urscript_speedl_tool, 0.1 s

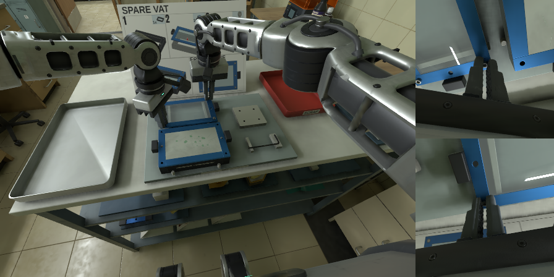R 3 369 501, 0 100 0, -98 0 -20, 7. L -137 369 370, 0 100 0, -33 0 -95, 7. Base. Head -10 50. Camera 411, 0 77 64, 100 0 0

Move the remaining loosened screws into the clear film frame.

speedl(in_tool([0.000, 0.000, 0.000, 0.00, 0.00, 0.00]), a=5) # right
rq_move(214) # right
speedl(in_tool([0.000, 0.000, 0.000, 0.00, 0.00, 0.00]), a=5) # left
rq_move(214) # left
set_base([0.000, 0.000, 0.00])
set_head([0.00, 0.00])
